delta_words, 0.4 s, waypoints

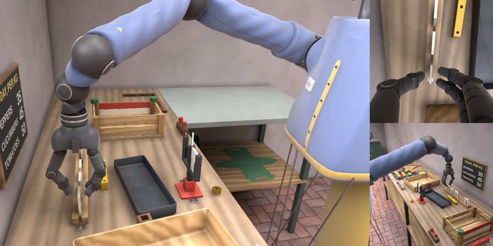R -246 468 676, -1 100 -1, 96 1 29, 27, tips 0 -26 176, 15 24 178, -15 22 178. Base. Camera 560, 2 38 93, 100 -6 0

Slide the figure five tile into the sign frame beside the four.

R down 19 tipaway 1 tipright 1 close 11t500505500i500494500m500492500 B500500500
